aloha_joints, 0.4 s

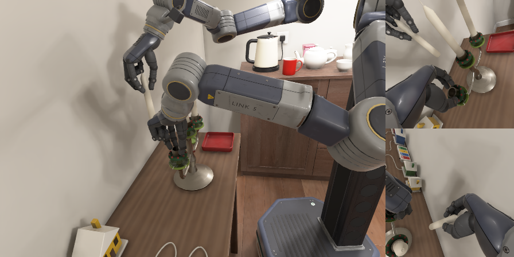R joints -9 86 -60 49 51 -75 25, 631 122 1103, 0 0 -100, 89 46 0, 11, tips 15 32 125, 24 58 125, 6 58 126, -10 41 61, -21 40 55. L joints 53 62 -66 79 80 -76 -39, 552 240 972, 0 0 -100, -58 81 0, 28, tips 16 -25 125, 24 -68 125, 6 -68 125, -10 -41 60, -21 -40 55. Torso joints 618. Base. Camera 465 731 1288, 7 -88 -48, -99 -2 -11
[0.932, 1.080, -1.145, 1.384, 1.390, -1.331, -0.680, 0.29, 0.016, -0.025, 0.125, 0.024, -0.068, 0.125, 0.006, -0.068, 0.125, -0.010, -0.041, 0.060, -0.021, -0.040, 0.055, -0.156, 1.500, -1.053, 0.859, 0.887, -1.311, 0.431, 0.11, 0.015, 0.032, 0.125, 0.024, 0.058, 0.125, 0.006, 0.058, 0.126, -0.010, 0.041, 0.061, -0.021, 0.040, 0.055, 0.618, 0.000, 0.000, 0.000]

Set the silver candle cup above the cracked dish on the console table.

[0.938, 1.072, -1.147, 1.394, 1.375, -1.323, -0.655, 0.08, 0.015, -0.034, 0.123, 0.023, -0.063, 0.125, 0.006, -0.064, 0.124, -0.010, -0.040, 0.066, -0.021, -0.039, 0.059, -0.156, 1.500, -1.053, 0.858, 0.887, -1.311, 0.431, 0.00, 0.015, 0.036, 0.124, 0.023, 0.056, 0.125, 0.006, 0.056, 0.125, -0.010, 0.041, 0.061, -0.021, 0.040, 0.055, 0.618, 0.000, 0.000, 0.000]
